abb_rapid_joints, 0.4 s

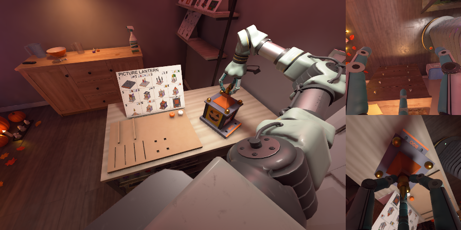R joints 48 94 -40 86 -131 123 38, 323 -644 252, 0 0 -100, -4 100 0, 31, tips 0 -24 146, 21 12 147, -20 12 147. L joints 54 95 -39 116 -127 128 -113, 308 502 277, 0 0 -100, 0 -100 0, 142, tips 0 82 147, 71 -41 147, -71 -41 147. Torso joints 401. Base. Head -40 46. Camera 85 -53 637, 53 -45 -72, -65 -76 0
T_ROB_R: MoveAbsJ [48.4,93.6,-39.5,85.7,-130.9,123.1,38.0], vmax, fine, tool0;
T_ROB_R: g_MoveTo 31.2;
T_ROB_R: Set_thumb [0.0,-23.6,146.4];
T_ROB_R: Set_index [20.8,11.7,146.7];
T_ROB_R: Set_middle [-20.1,11.9,146.5];
T_ROB_L: MoveAbsJ [54.1,94.5,-39.1,115.7,-126.7,128.3,-112.5], vmax, fine, tool0;
T_ROB_L: g_MoveTo 142.1;
T_ROB_L: Set_thumb [0.0,82.0,146.6];
T_ROB_L: Set_index [71.1,-41.0,146.5];
T_ROB_L: Set_middle [-71.1,-41.0,146.5];
Set_torso [400.8];
Set_base [0.0,0.0,0.0];
Set_head [-40.2,45.8];

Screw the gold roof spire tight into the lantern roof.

T_ROB_R: MoveAbsJ [44.0,93.9,-35.6,85.8,-130.3,122.5,-24.7], vmax, fine, tool0;
T_ROB_R: g_MoveTo 32.2;
T_ROB_R: Set_thumb [0.0,-23.6,146.3];
T_ROB_R: Set_index [20.4,11.1,147.0];
T_ROB_R: Set_middle [-21.0,11.8,146.4];
T_ROB_L: MoveAbsJ [54.1,94.5,-39.1,115.6,-126.8,128.3,-112.6], vmax, fine, tool0;
Set_base [0.1,0.0,0.0];
